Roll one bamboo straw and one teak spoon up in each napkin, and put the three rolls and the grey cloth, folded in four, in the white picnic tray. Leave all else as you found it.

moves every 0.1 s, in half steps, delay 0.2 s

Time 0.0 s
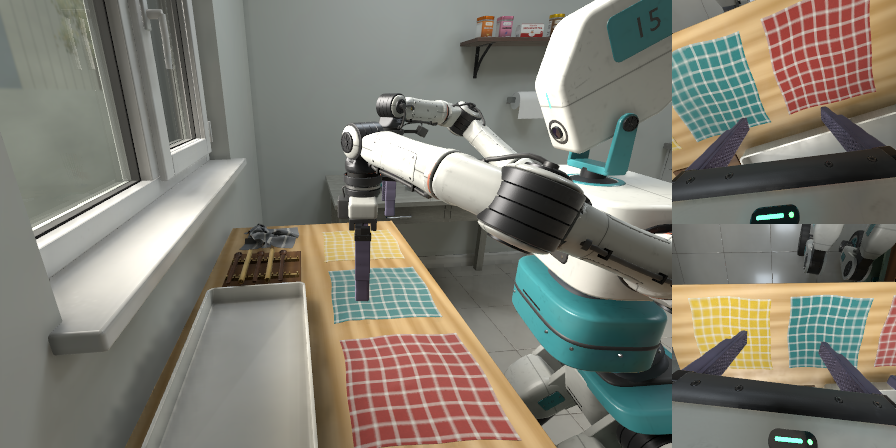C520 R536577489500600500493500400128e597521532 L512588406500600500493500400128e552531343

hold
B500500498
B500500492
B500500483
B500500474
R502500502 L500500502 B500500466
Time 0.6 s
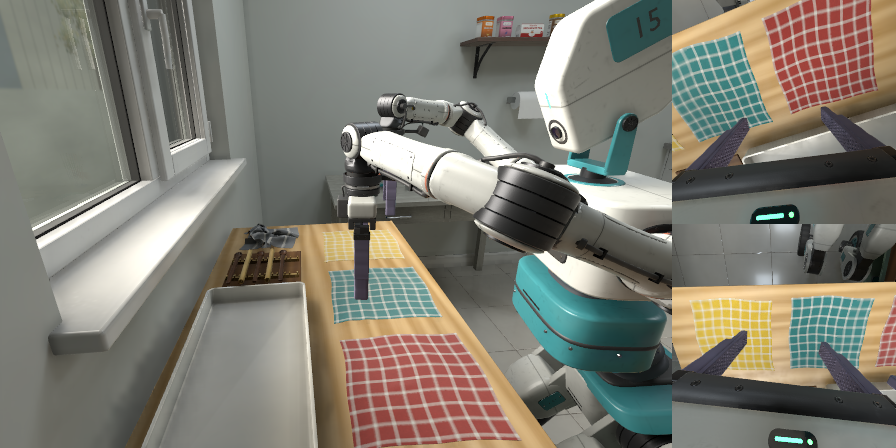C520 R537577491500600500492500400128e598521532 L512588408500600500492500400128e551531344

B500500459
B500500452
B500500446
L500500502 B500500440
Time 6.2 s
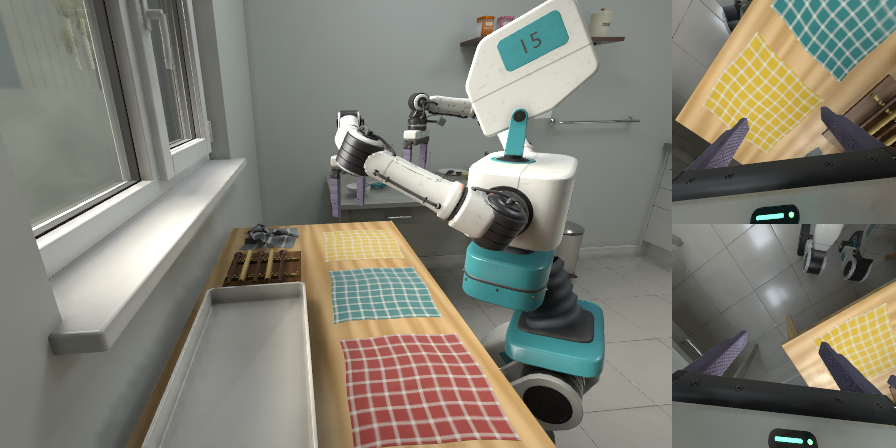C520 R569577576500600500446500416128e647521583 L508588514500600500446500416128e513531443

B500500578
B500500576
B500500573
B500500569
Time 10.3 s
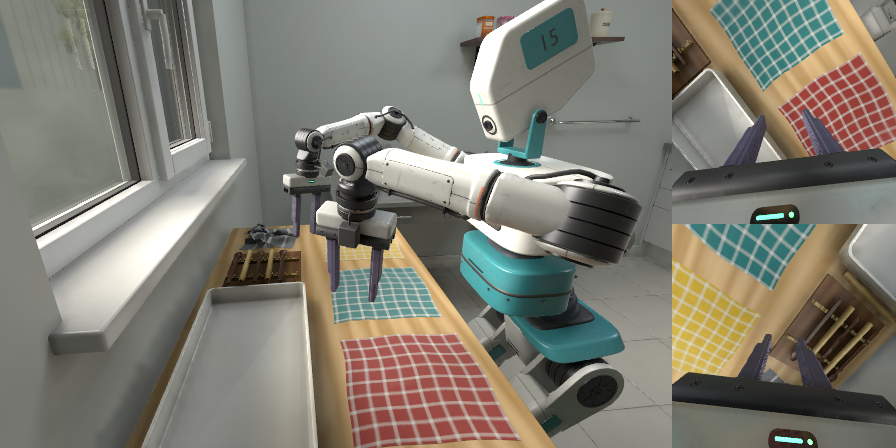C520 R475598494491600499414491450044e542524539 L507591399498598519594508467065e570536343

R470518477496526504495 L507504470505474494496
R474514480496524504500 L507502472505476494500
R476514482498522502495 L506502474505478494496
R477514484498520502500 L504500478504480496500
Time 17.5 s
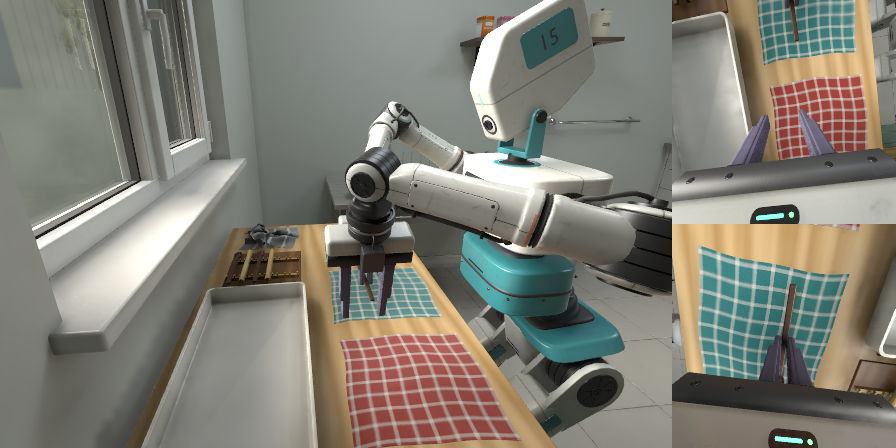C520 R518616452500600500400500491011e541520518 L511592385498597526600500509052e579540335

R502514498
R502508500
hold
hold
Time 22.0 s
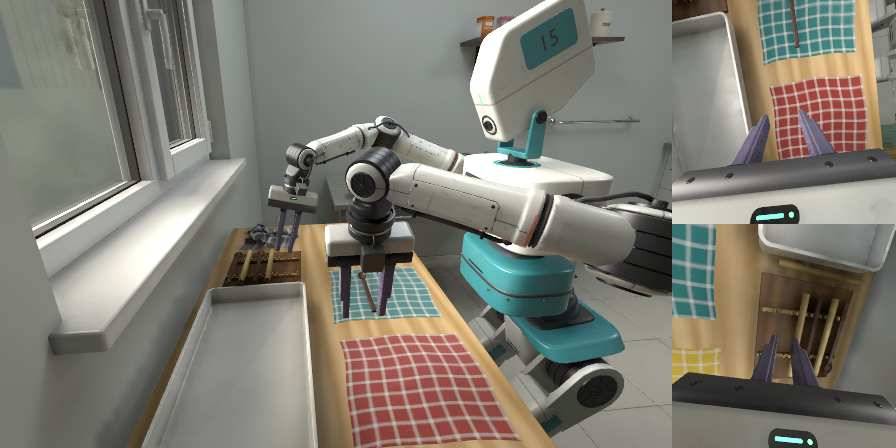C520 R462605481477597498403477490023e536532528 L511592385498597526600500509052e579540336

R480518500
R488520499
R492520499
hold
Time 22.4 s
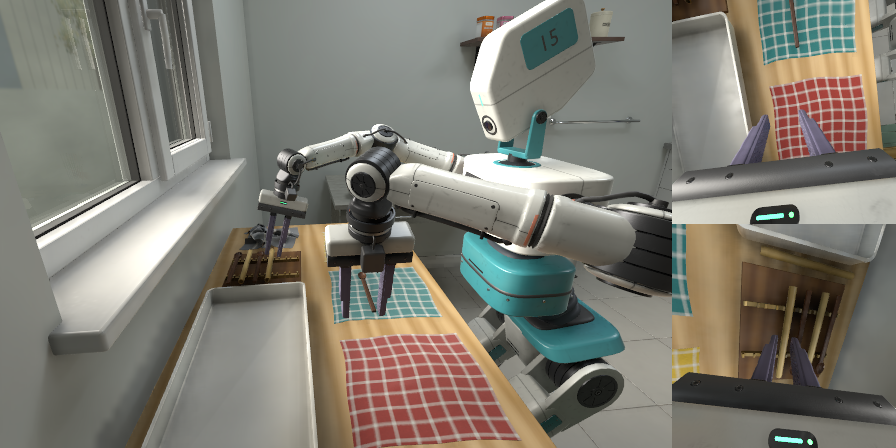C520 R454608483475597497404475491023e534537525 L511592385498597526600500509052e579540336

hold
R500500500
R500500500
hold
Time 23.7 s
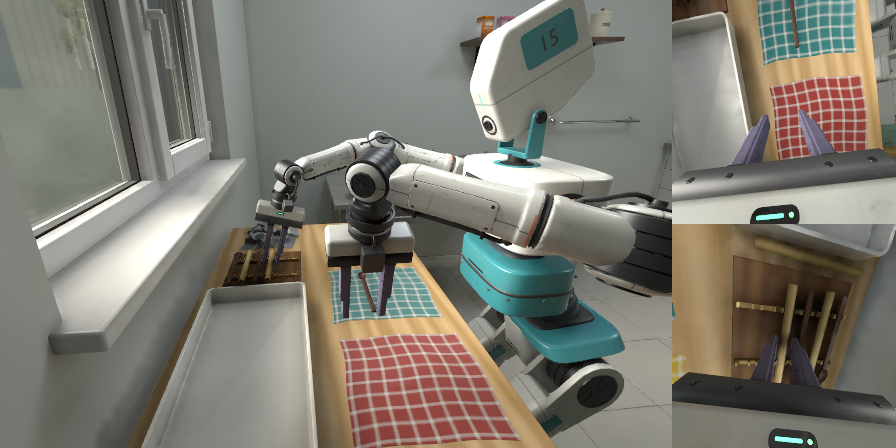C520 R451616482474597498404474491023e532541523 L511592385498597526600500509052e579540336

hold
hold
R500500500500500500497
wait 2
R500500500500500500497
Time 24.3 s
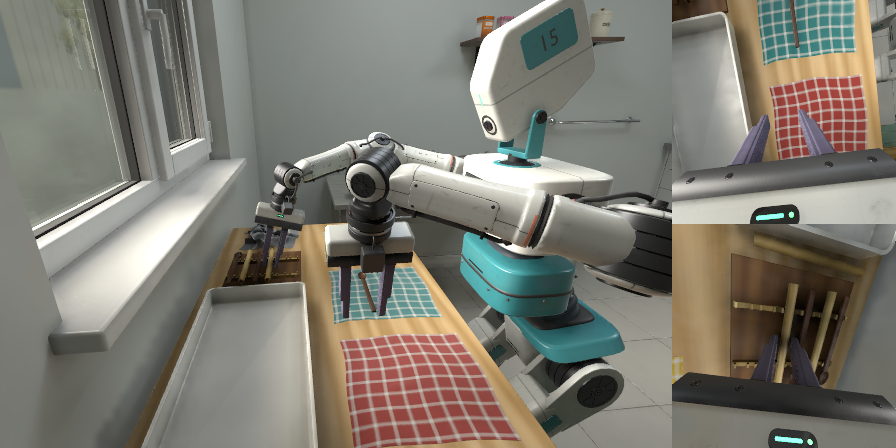C520 R451617482474597498404474491023e532542523 L511592385498597526600500509052e579540336

hold
R500500500500500500497
hold
R500500500500500500497
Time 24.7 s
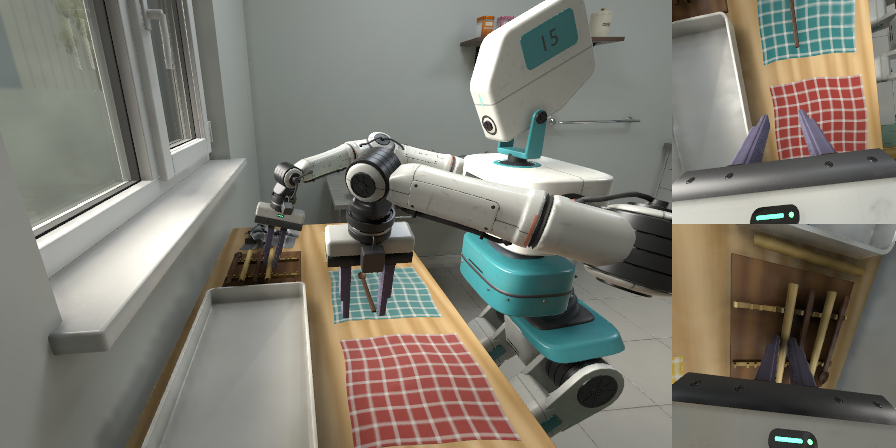C520 R451617482474597498404474491016e532542523 L511592385498597526600500509052e579540336

hold
R500500500500500500497
hold
R500500500500500500497
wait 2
R500492500
R502482500
R504476500
R504474500
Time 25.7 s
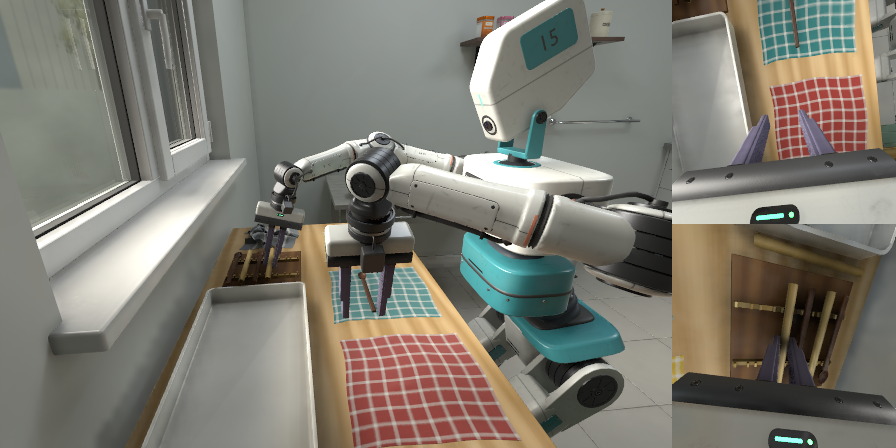C520 R451616482474597498404474491014e532542523 L511592385498597526600500509052e579540336

R504472500
R506474501
R512480499
R520484500500500498500e509476509
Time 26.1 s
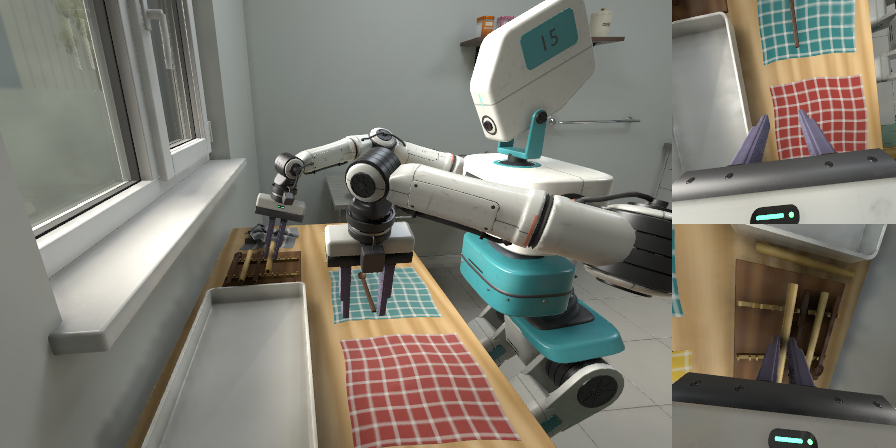C520 R452610482474597497404474491014e533539524 L511592385498597526600500509052e579540336

R540488498501500494500
R559488493501500492500
R573488491501500492500
R581490489501500490500
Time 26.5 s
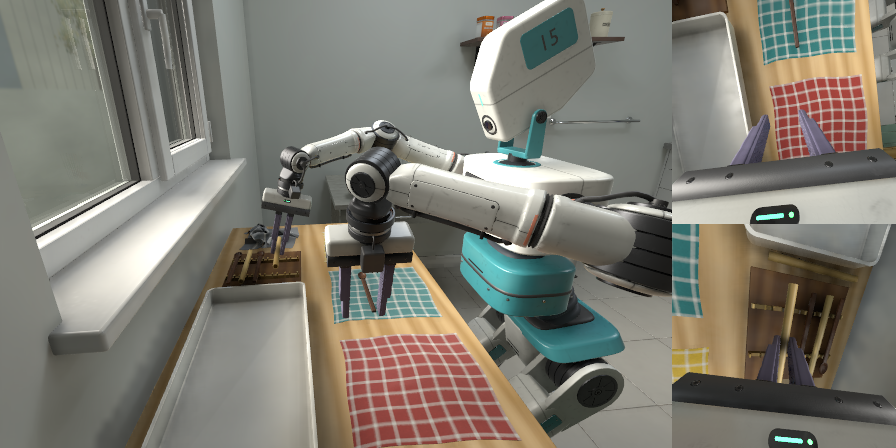C520 R459607482477597498403477491014e535533526 L511592385498597526600500509052e579540336

R583492488501500488500
R582496483501500488500
R580498479501500490500e517472508
R579502475501500490500e516474501
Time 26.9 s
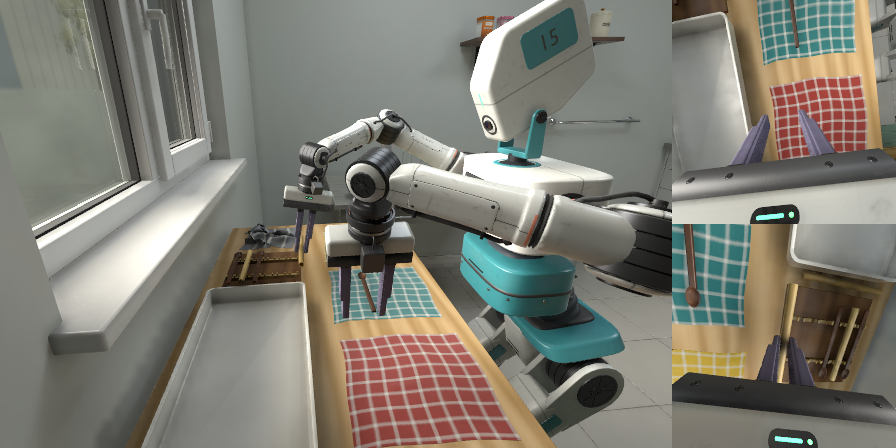C520 R474605480483598498402482490014e539526533 L511592385498597526600500509052e579540335

R582506465501500490500e513480493
R584508456501500490500e509482487
R587510450501500490500e506484480
R587512448501500490500e506486474
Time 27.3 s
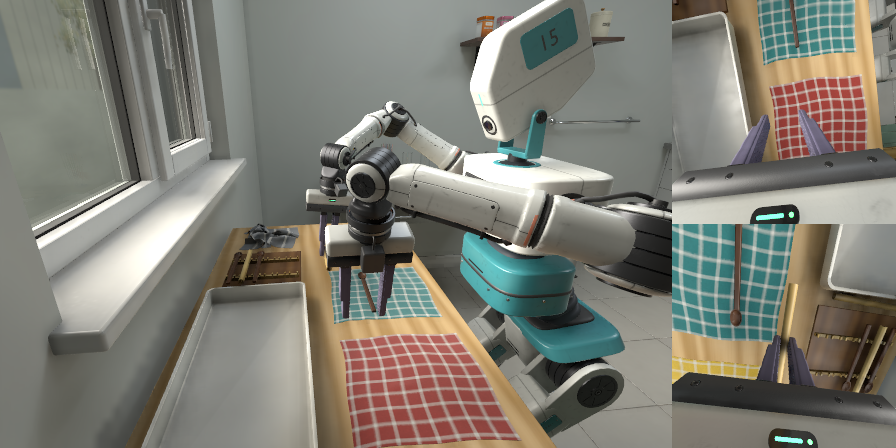C520 R495606473490600499401490490014e543520533 L511592385498597526600500509052e579540335

R585514448501500490500e505490470
R577516449501500492500e503492468
R564516456499500494500e501494468
R554516463499500494500
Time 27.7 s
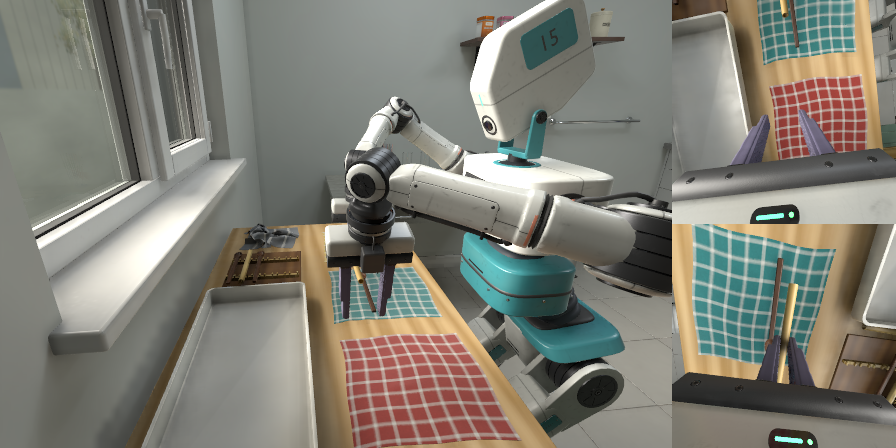C520 R512608463496600500401496490014e544517527 L511592385498597526600500509052e579540335

R537516473
R522518484
R511518491500500498500
R506520497
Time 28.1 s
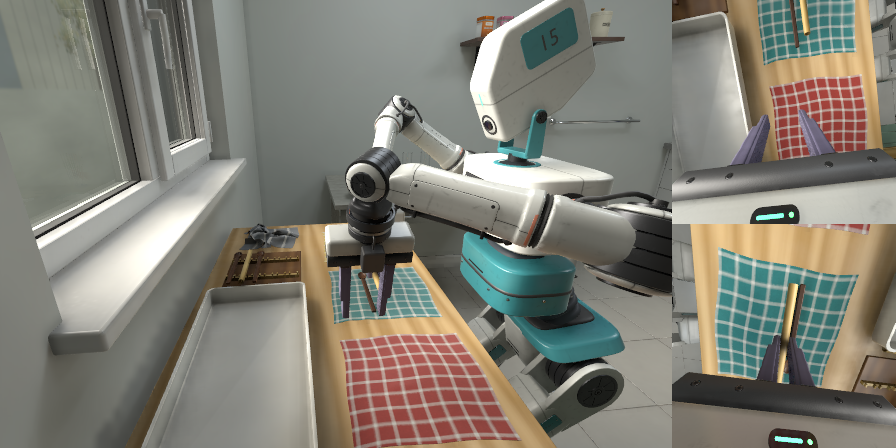C520 R524612454499600500400499491014e544516521 L511592385498597526600500509052e579540336

R502522498
R502524498
R502520498
R500514498
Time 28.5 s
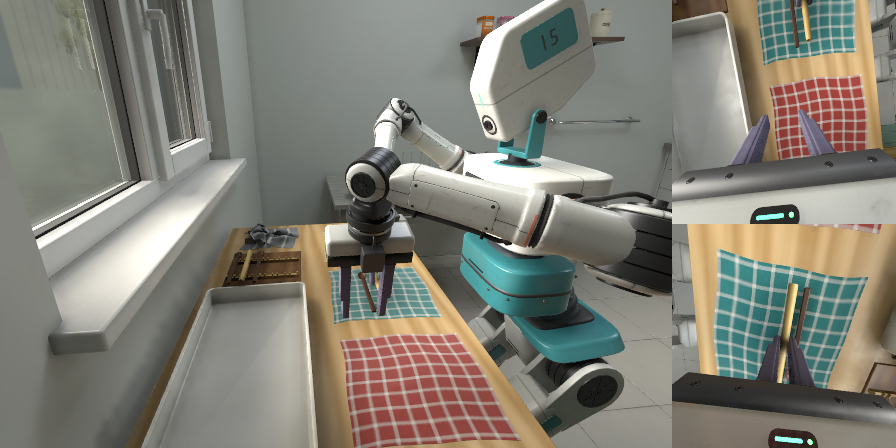C520 R525617453500600500400500491014e543518519 L511592385498597526600500509052e579540335

R500508500
hold
hold
hold
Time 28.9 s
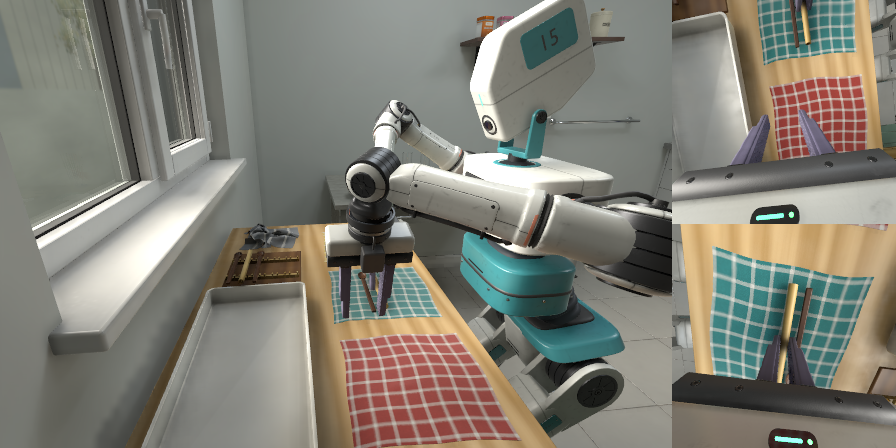C520 R525619453500600500400500491014e542519518 L511592385498597526600500509052e579540335

hold
R502504500
R502508500
R502510500
R500506500
hold
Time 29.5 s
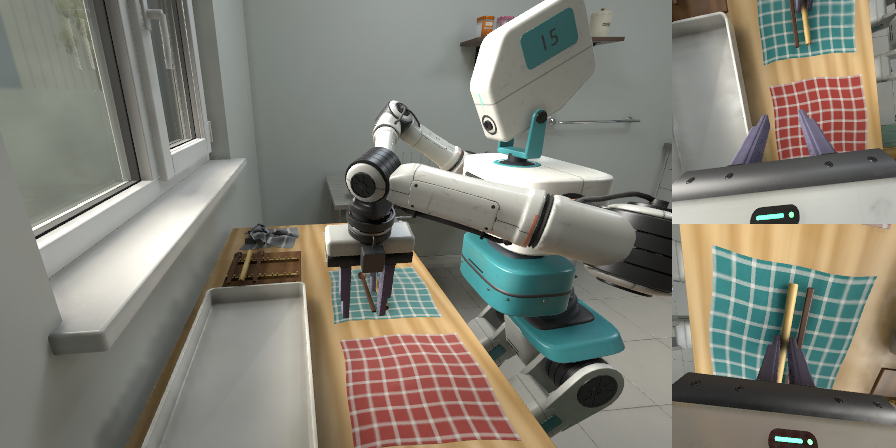C520 R526620453500600500400500491014e542520518 L511592385498597526600500509052e579540335

hold
R500500500500500500506
hold
hold
hold
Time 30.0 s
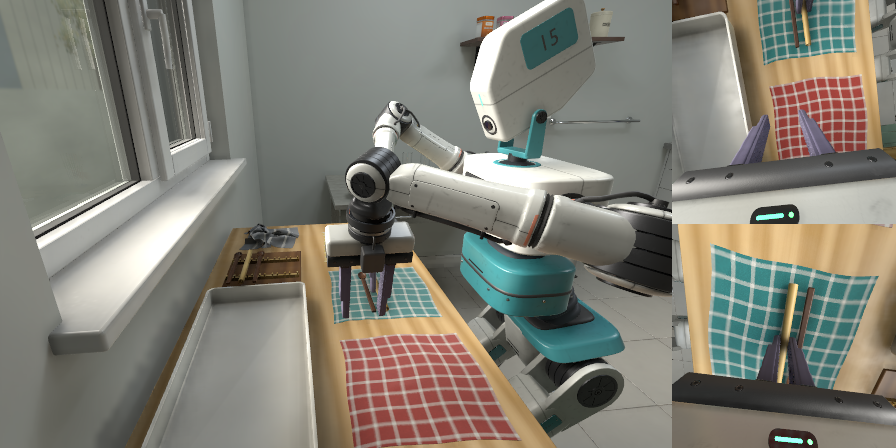C520 R526621453500600500400500491014e542520518 L511592385498597526600500509052e579540335

hold
hold
R500488500 L497506514498500500496
R500474500 L491514527496500500491
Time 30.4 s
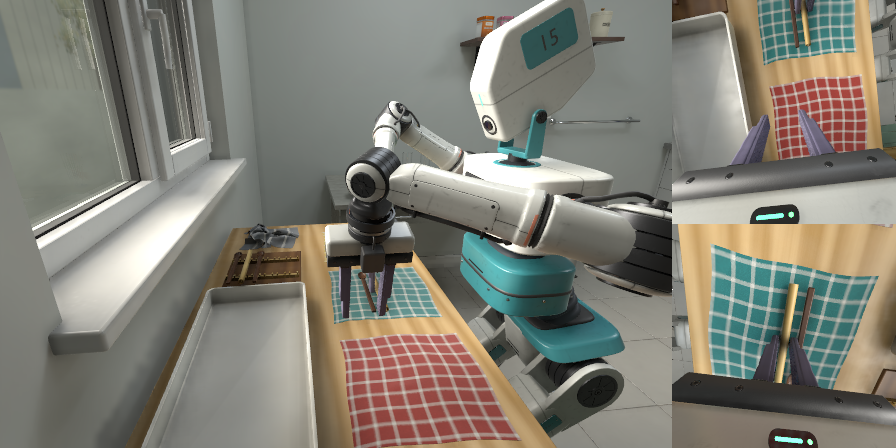C520 R526621453500600500400500491020e542520518 L511592385498597526600500509052e579540335

R498466500 L491518537494500499500
R500466500 L490520543492500499487e472486524
R498474502 L487522549492500499500e467484529
R493484505 L487522551492500499495e465486533
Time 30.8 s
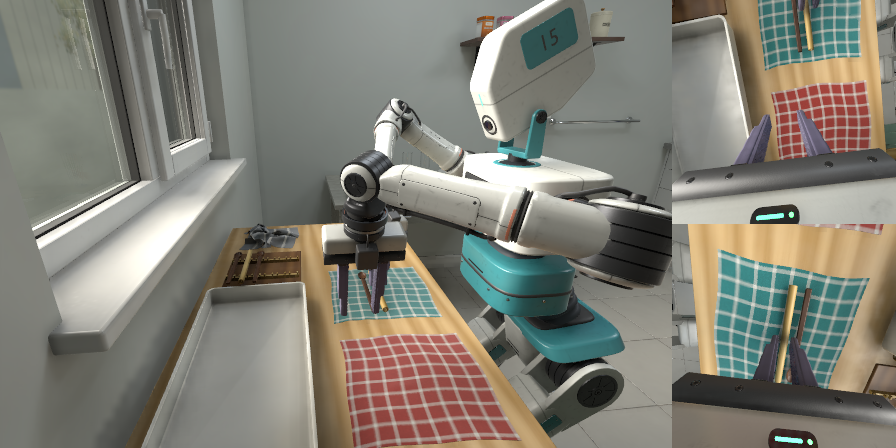C520 R526615453500600500400500491020e543518519 L509595391498597522600500509039e576540338

R478492518498500500500 L485524553492500499500
R461496535494500499504 L485524555492500501496
R443498549492500499500e495512552 L487526555492500501500
R435498556494500499505 L489526553492500499497
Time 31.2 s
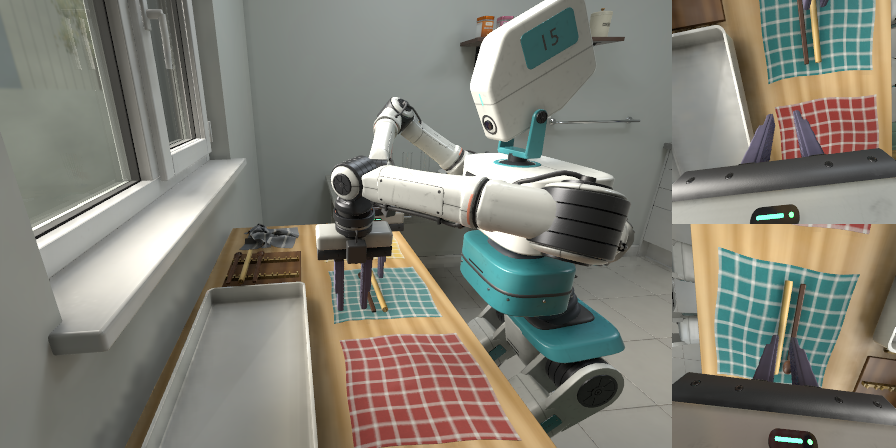C520 R522612455500600499400500491020e544517522 L506600403499599516600500509030e567536345

R432498558494500499500 L489526549494500499500
R435500556494500499500 L490526545496500500500
R450500546496500502500 L493526537496500500500
R465502531498500502500 L495526532
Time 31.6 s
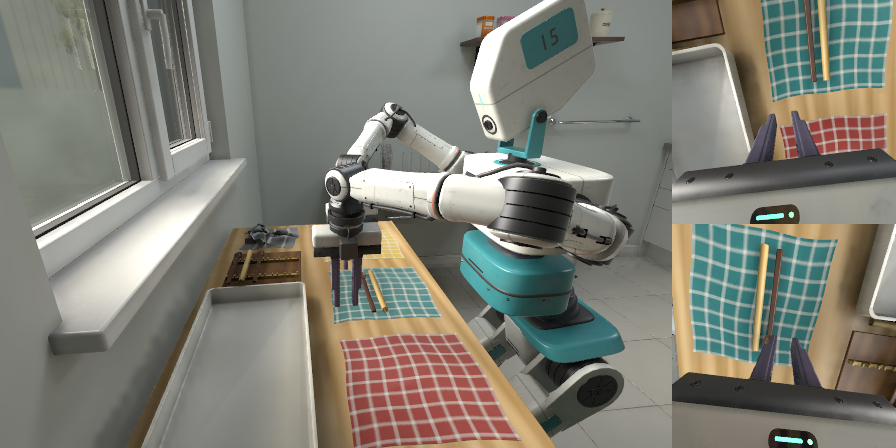C520 R508612468501600493400501491025e542521534 L504606414499599510600500509027e559536355

R478508518 L496526526
R485514511500500500500 L496528524
R489520507 L498528522
R491524507 L498528518
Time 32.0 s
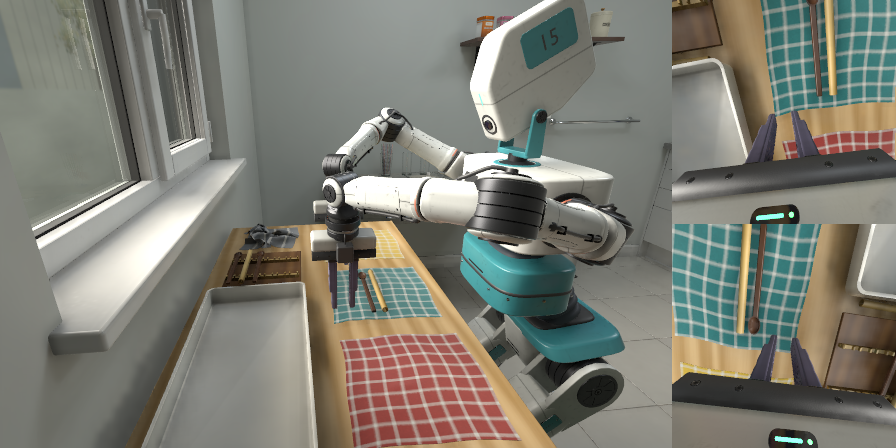C520 R501612474501600491400500490025e541525540 L503611421499600508600500509027e554537360

R493522505 L499524514
R496516502 L499516510
R498510500 L499508506
L500504502
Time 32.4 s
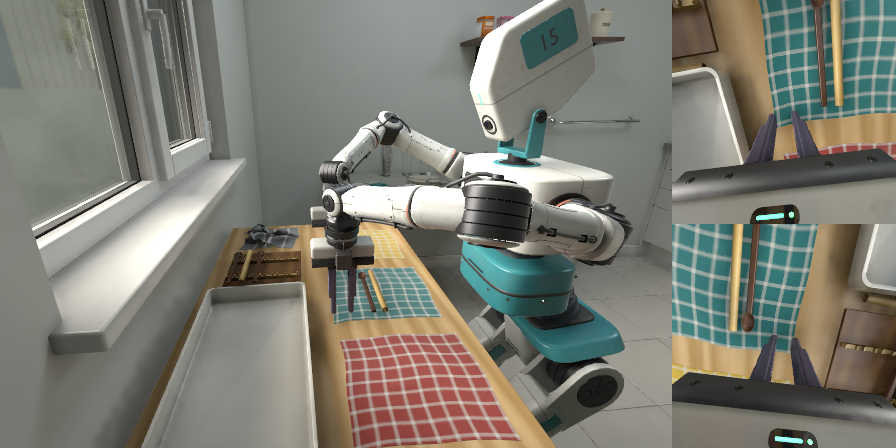C520 R499617475501600491400500490025e540528540 L502618425499600509600500509027e552540363

hold
hold
R502502500 L502502500
R502506500 L502506500
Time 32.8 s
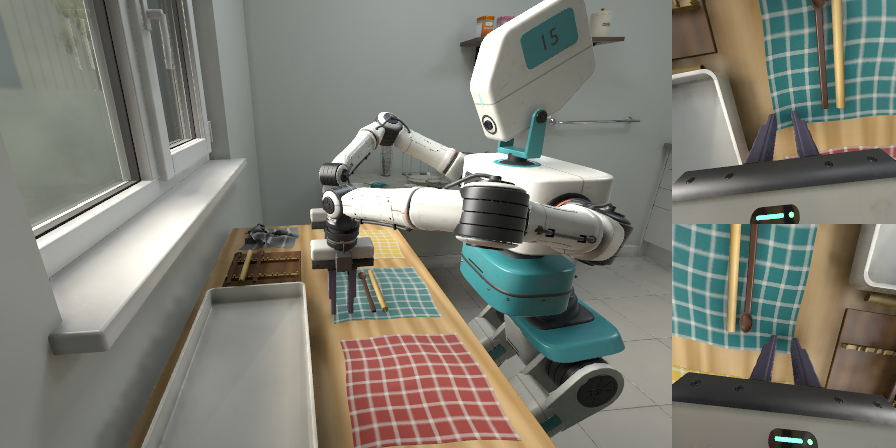C520 R499618475501600491400500490025e540528540 L502618426499600509600500509027e551540363

R502510502 L502510500
R504510500 L502510500
R504508500 L502510500
R502508500 L502508500
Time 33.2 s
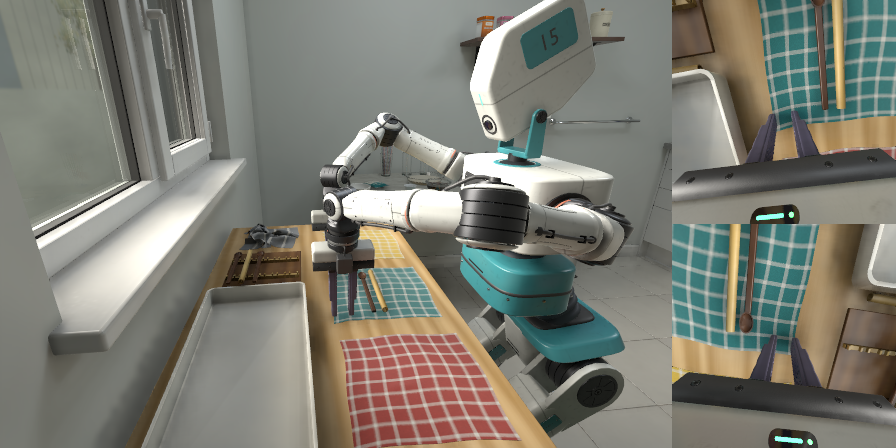C520 R499620476501600491400500490025e540529540 L502620426499600509600500509027e551541363

hold
hold
hold
L500500500
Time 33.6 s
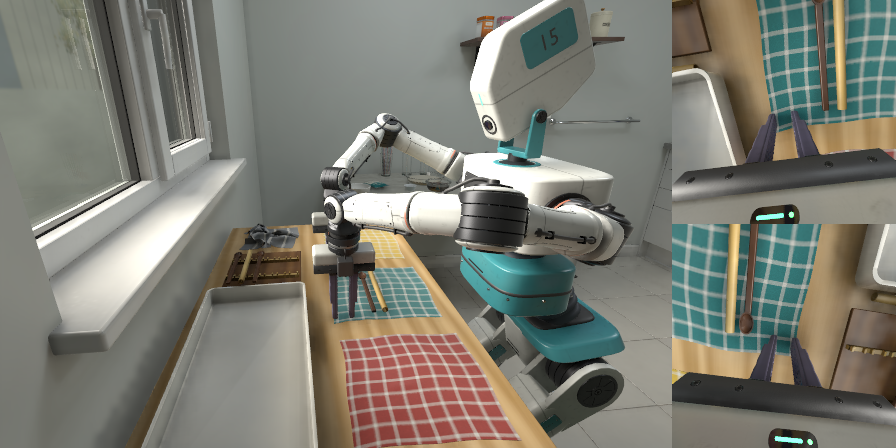C520 R500621476501600491400500490025e539529540 L503621426499600509600500509027e551541363

R500502500 L500504500
R500504500 L500506500
L500506500500500500497
R500504500 L500508500
hold
R500506500 L500508500500500500509
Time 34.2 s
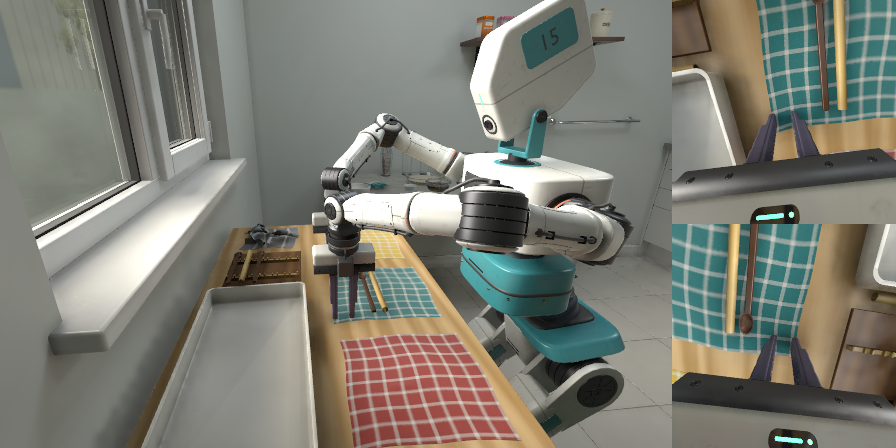C520 R500621476501600491400500490025e539529540 L503621426499600509600500509027e551541363

L500506500
R500506500500500500496 L500506500500500500497
hold
L500508500
hold
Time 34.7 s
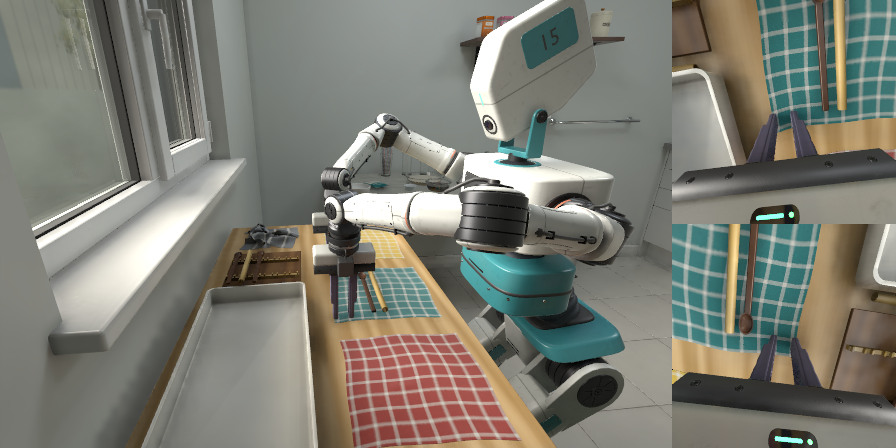C520 R500621476500600491400500490025e539529540 L503621426499600509600500509024e551541363

hold
R500506500
R502506500500500500496 L502506500500500500495
L504508500
R504506500500500500495 L504508500500500500496
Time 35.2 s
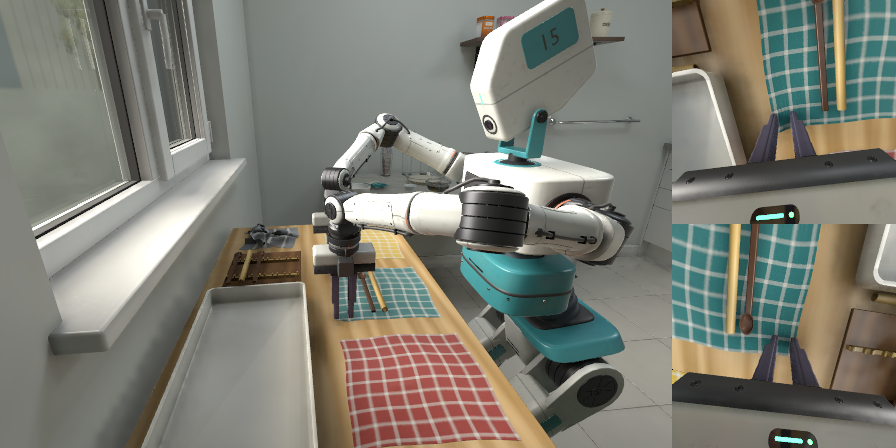C520 R500621476501600491400500490021e539529540 L503621426499600509600500509021e551541363

R506506501 L506508501
R504506500500500498497 L504506500500500498497
R506506503 L506508501
R506506503500500500497 L506508501500500500497
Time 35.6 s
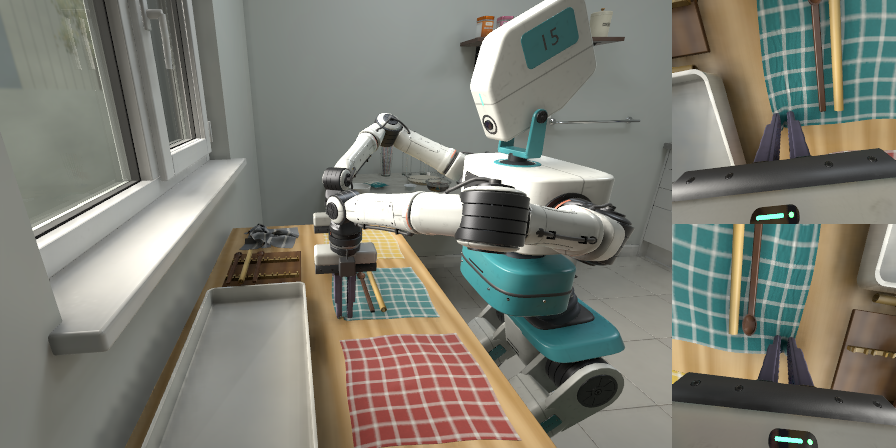C520 R501621475500600491400499490012e539529540 L503621426498600509600501509012e551541363

R506506503
R506506503500500498497 L504508498500500498497
L506508499
R506506503 L508508497
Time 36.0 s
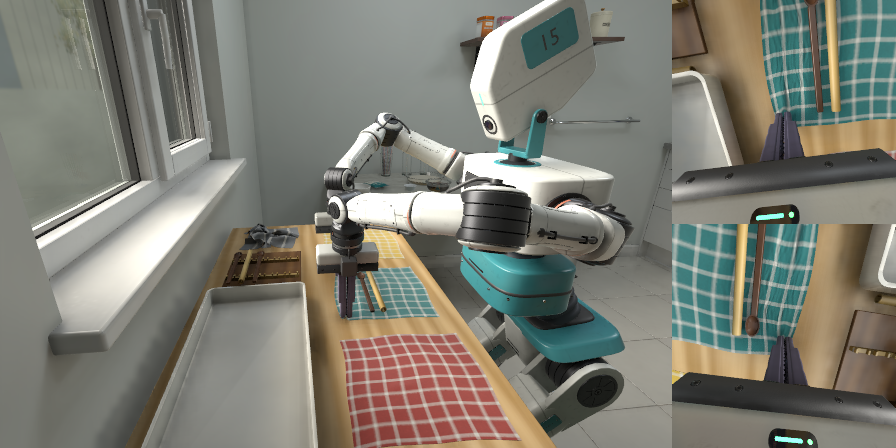C520 R502621475500600491400499490002e540529541 L504621426498600509600501509003e551541363

R506508503500500500504 L508508497
R504508502
R504508502 L502508498498500500504
hold
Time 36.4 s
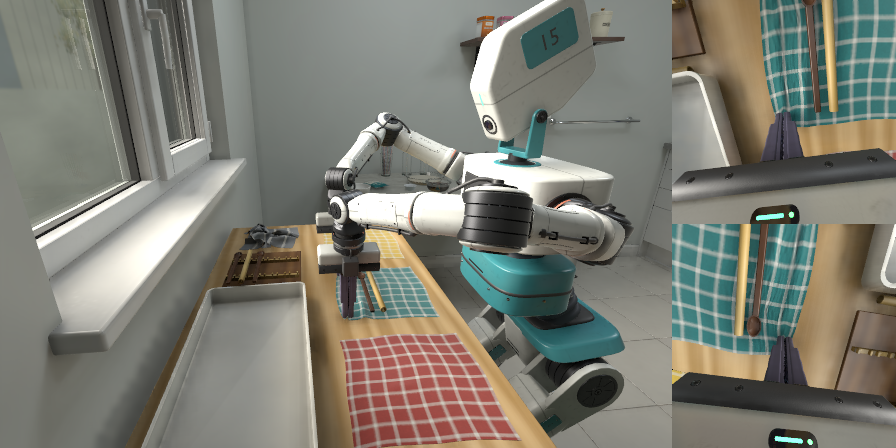C520 R502621475500600491400499490002e540529541 L505621426499600509600500509001e552541362

hold
L502508498500498498500
hold
hold
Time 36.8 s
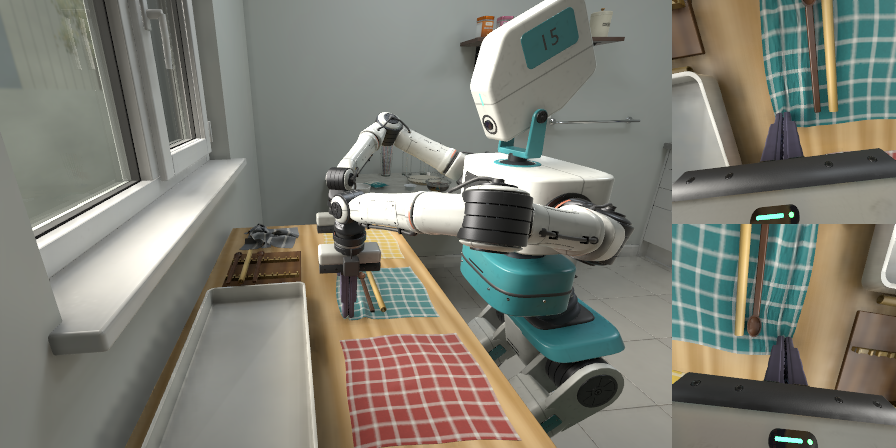C520 R503621475500600491400499490002e540529541 L505621426498600509600501509002e552541362

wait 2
R504502502 L504504498500500500500
R506496503502500502500 L506496499500500502500
R508488503 L508490499
R508482501500500504500 L508484499500500504500
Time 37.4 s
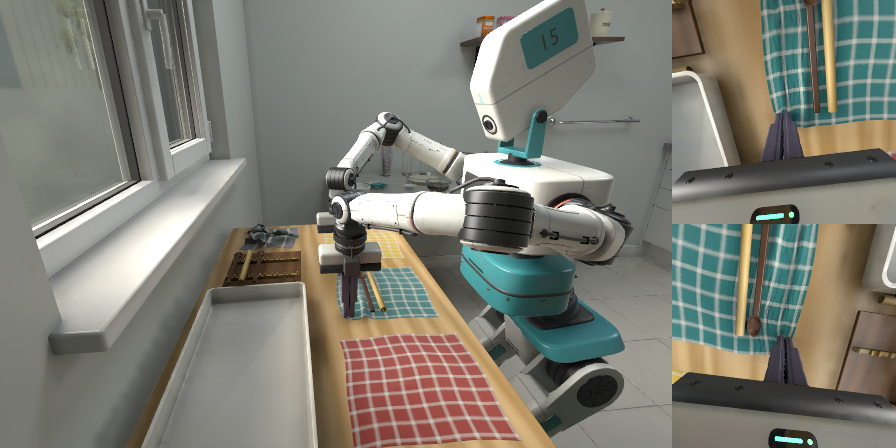C520 R503621476500600491400500490002e540529542 L506621426498600509600501510002e552541362

R508482501499500506500 L508482499499500506500
R510482501499500506500 L510482501497500506500
R512482503499500508500 L514482501497500508500
R514482503499500510500 L518482502499500510500
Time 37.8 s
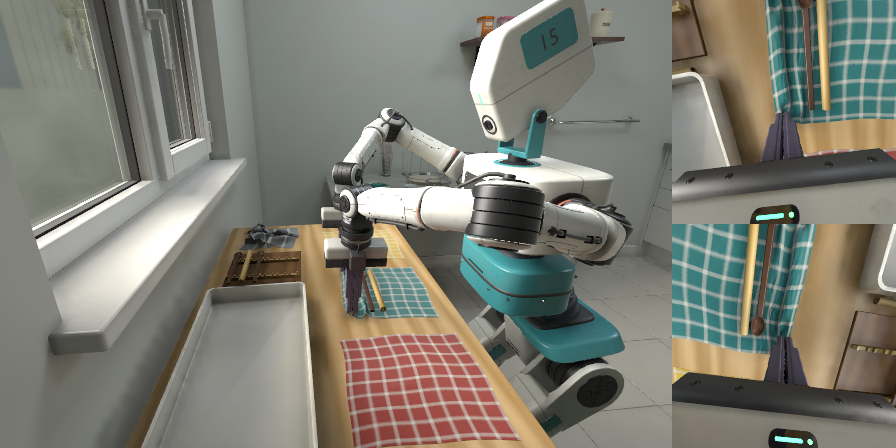C520 R505618476496600491401495490002e542526543 L508618426495599509599505510002e554539360

R518484502499500512500 L524482502499500512500
R520486502499500512500 L528486503499500512500
R522488502499502514500 L530490503499500514500
R522492502499500514500 L530492503499500514500
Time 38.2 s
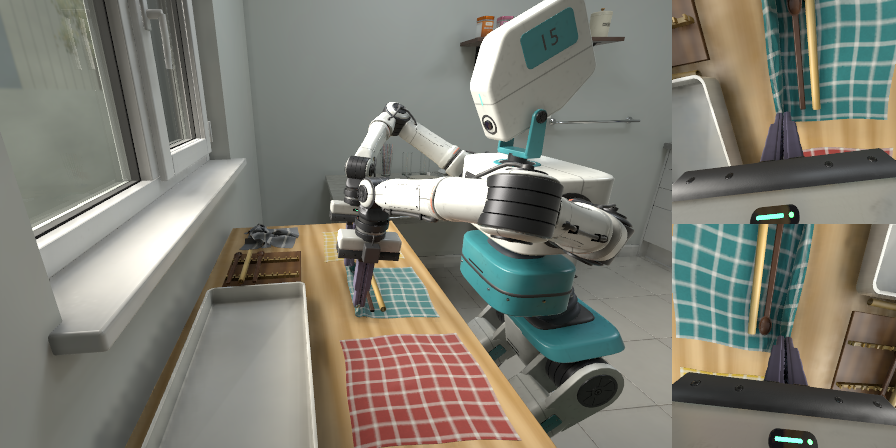C520 R508614476489599490401488490002e546521546 L512614427488599507599512509002e557535357

R522496502499500514500 L528496503499500514500
R524500502499500514500e517486510 L524500502499500514500
R526502502499500516500e513494513 L524502502499500516500
R524502502499500516500e511494511 L524502502499500516500
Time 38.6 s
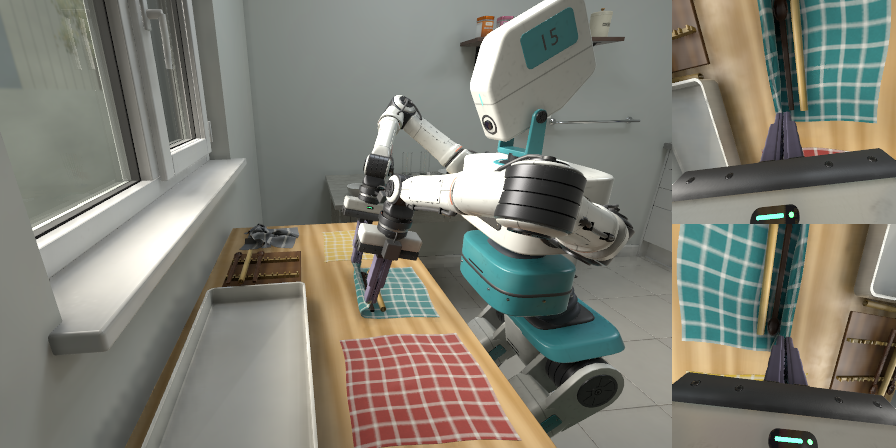C520 R513612477477597489403476491002e551516548 L519613427475597506597524509002e561532354

R524502502499500514500e510492505 L524502502499500514500
R524502502499500514500e508494503 L522504502499500512500
R522504502499500512500e502500502 L522504502499500512500e503486506
R522508504499500510500e498504502 L522506502497500512500
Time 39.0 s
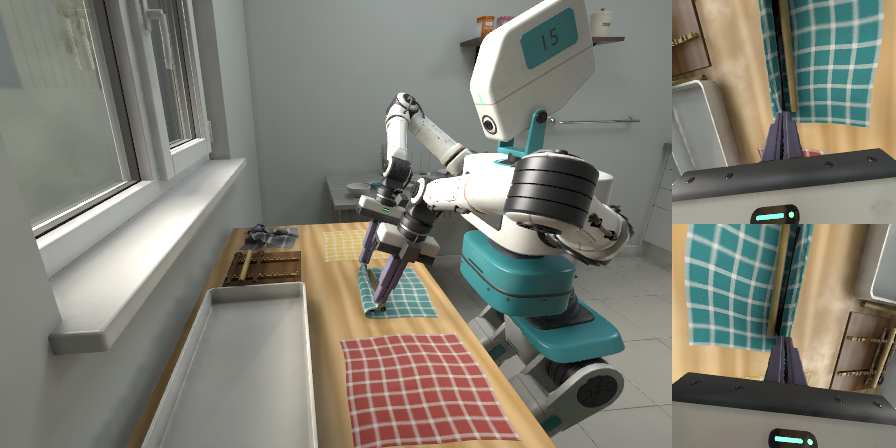C520 R519613477466593488407465491002e554514550 L524613428464593506593535509002e563530353

R520510504499500510500e498502496 L522510502497500510500
R520512502499500510500 L520512502499500510500
R516510501499500508500 L516510501499500508500
R512508501499500506500 L512508501499500506500
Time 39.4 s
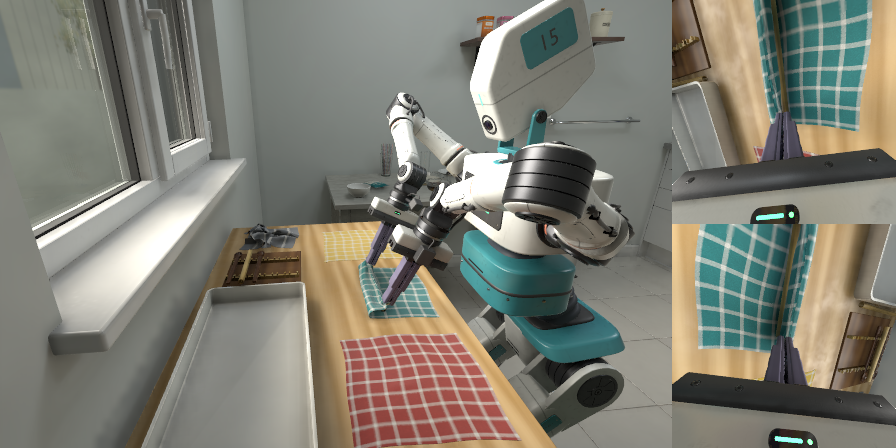C520 R523614478458590487410456492002e554514551 L529615428456590504590544508002e563528355

R508506501 L506504501
hold
hold
L500500500
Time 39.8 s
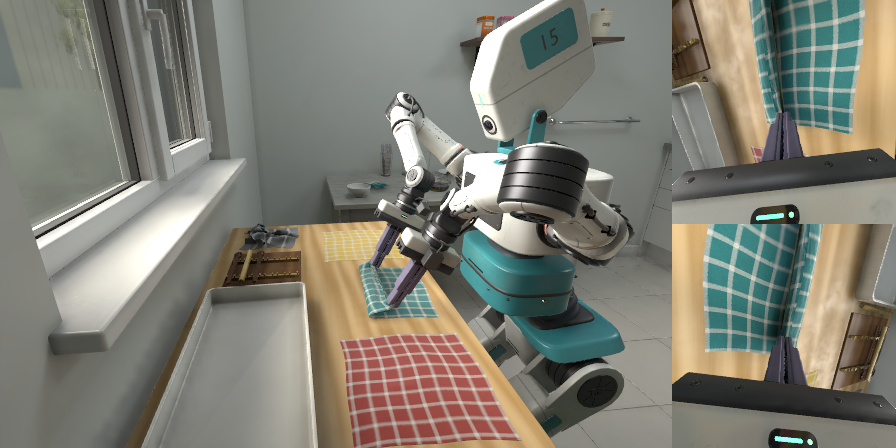C520 R526616478454588487412453492002e553514549 L531616428453588504588547508002e562528356

hold
R502502500500500498500 L504504500500500498500
R506506501501500494500 L506506501501500494500
R508508501501500490500 L508508501501500490500
R508510501501500490500 L510510501501500488500
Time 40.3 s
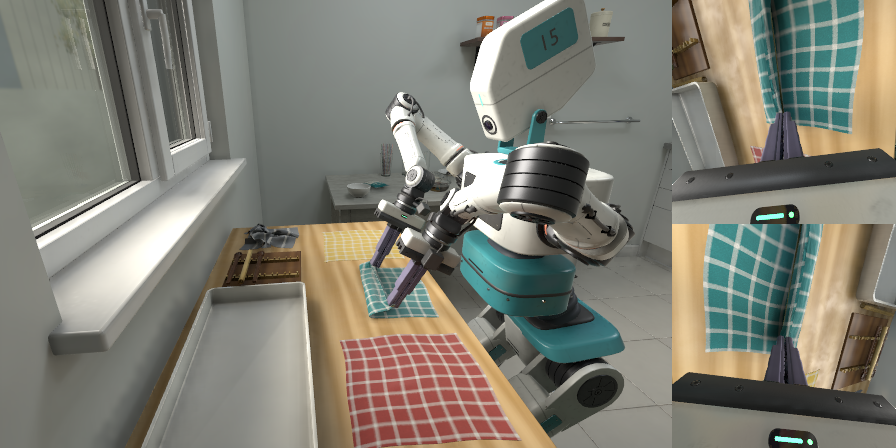C520 R526616478455588487412454492002e553514549 L531616428453588504588546508002e562528356

R510510501501500490500 L510510501501500488500
R510510501501500488500 L508510501501500490500
R508508501503500490500 L508508501501500492500
R506506503503500494500 L506506501501500494500
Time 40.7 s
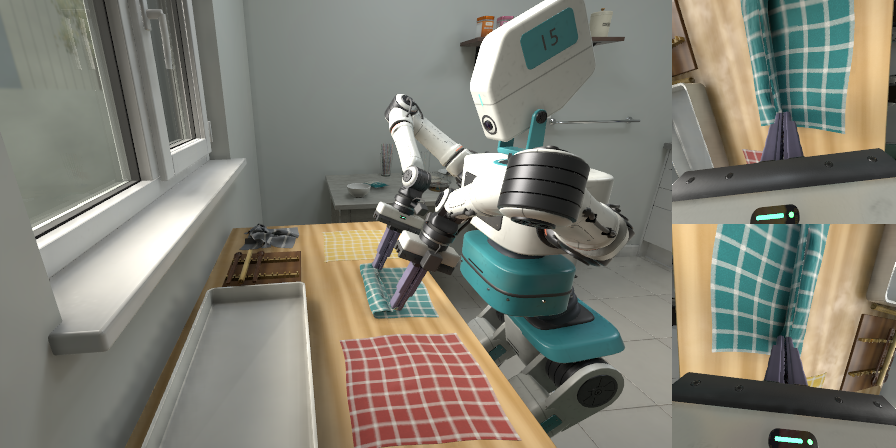C520 R528618478462591487409461491002e553516550 L533618429461592505592539509002e562529355

R502502500500500496500
R500502500
hold
hold
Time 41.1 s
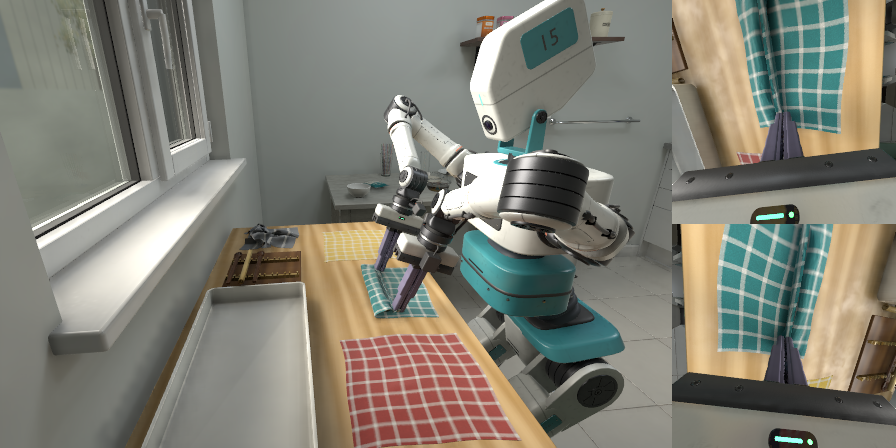C520 R529619478467594488407466491002e552516550 L534619429465593505593535509002e562530355

hold
R500500500500500500510 L500500500500500500510
R500500500500500500508 L500500500500500500508
hold
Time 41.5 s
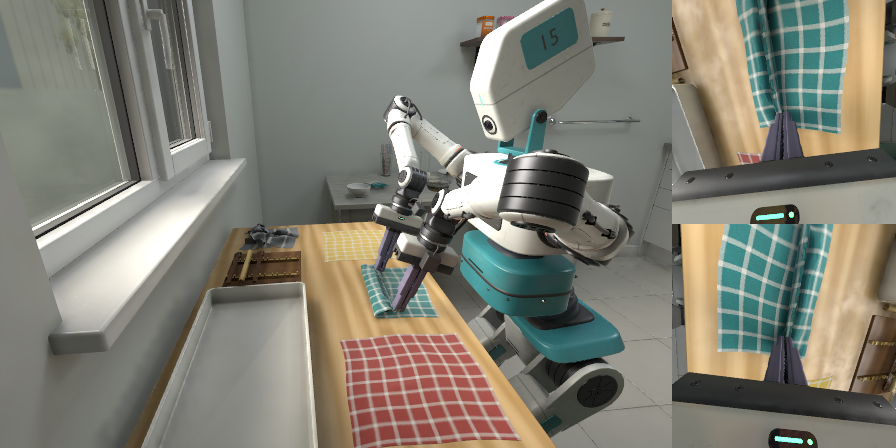C520 R529619478467594488406466491002e552517550 L534619429465593505593535509002e562530355

hold
hold
hold
R500500500500500500510 L502500500500500500511
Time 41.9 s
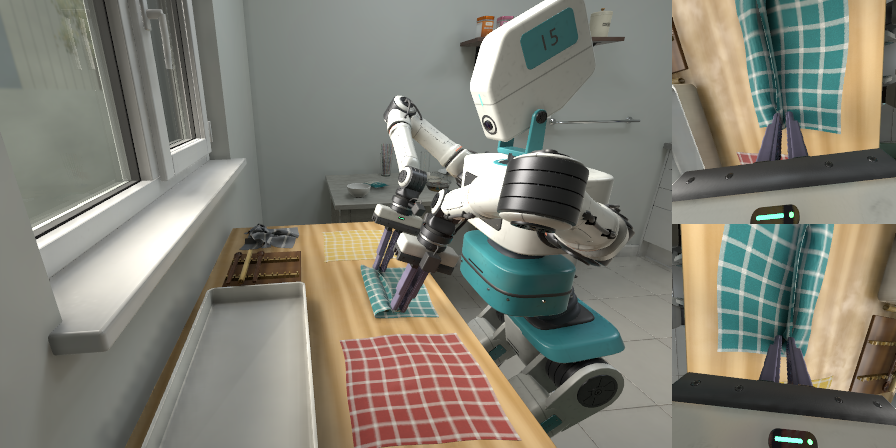C520 R529619478467594488406466491010e552517550 L534619429465593505593535509009e562530355

R502498500
R504496500500500500516 L504498500500500500517
R506496501 L504496500
L504496500
R502498500
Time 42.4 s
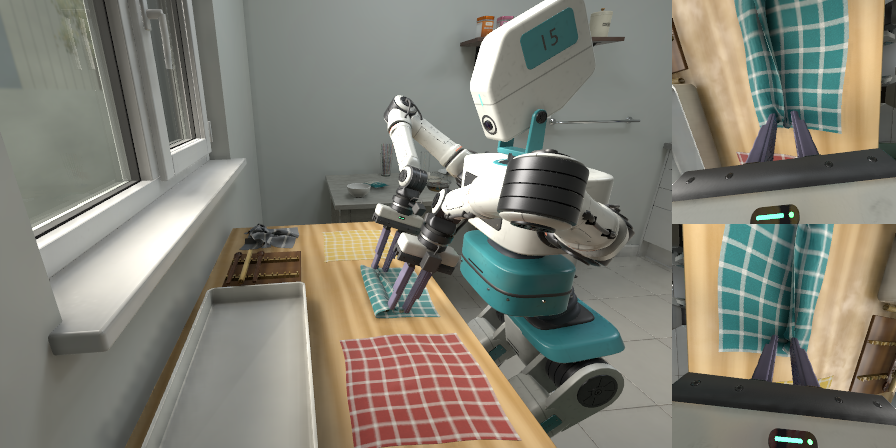C520 R530619478467594488406466491026e552516550 L535619429465593505593535509026e562530355

hold
hold
hold
R500492500500500498500 L502492498500500496500
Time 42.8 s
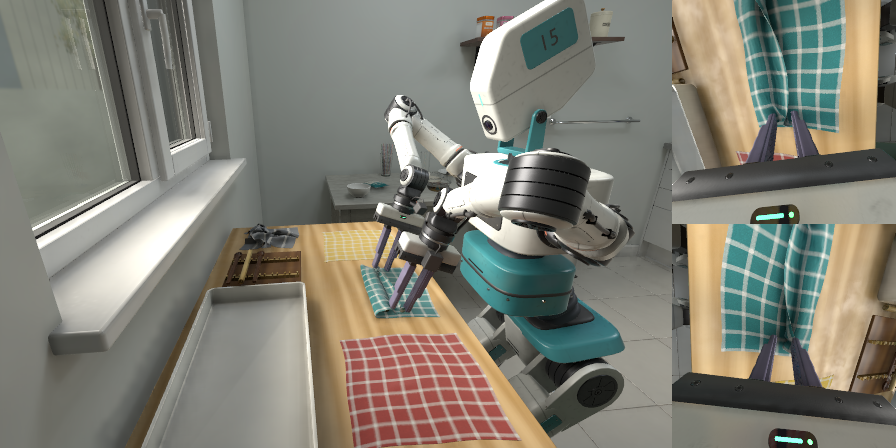C520 R530619478467594488406466491026e552516550 L535619429465593505593535509026e562530355

R502482500500500496503e512490505 L504484500501500494503
R504478500501500494500 L504478500501500494500
R506478501501500492506 L504476500501500492506e513486495
R504482500501500492500 L502482502503500492500
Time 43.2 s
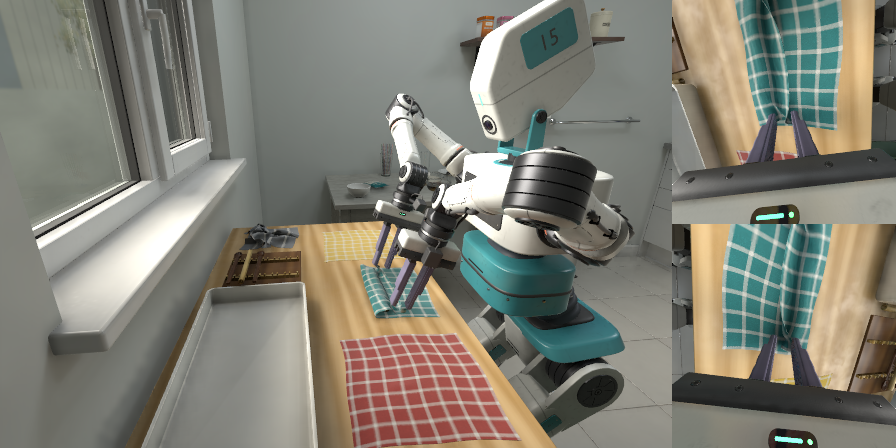C520 R531617478469594488406467491026e554515551 L536617429467594506594532509026e563529354

R498486496499498490507 L498486504505502492507
R491490489493498487500 L489490507509502489500
R484494482485498487507 L481494512515504487507
R480496474481496486500 L474496518519504490500
